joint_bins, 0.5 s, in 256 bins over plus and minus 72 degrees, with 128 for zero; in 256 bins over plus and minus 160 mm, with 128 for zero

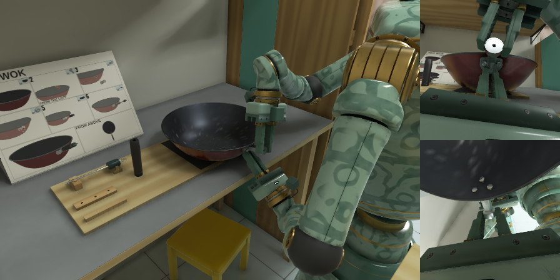R joints 56 -11 -66 99 102 -130 -26, 310 162 101, -16 30 -94, -30 -92 -25, 22. L joints 9 38 -70 98 27 95 -83, 356 152 57, 80 -21 56, -17 -98 -13, 7. Torso joints 286. Base. Camera 24 830 537, 49 -71 -50, -82 -57 1

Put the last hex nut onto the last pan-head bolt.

128 128 128 128 128 128 128 105 128 128 128 128 128 128 128 0 128 128 128 128
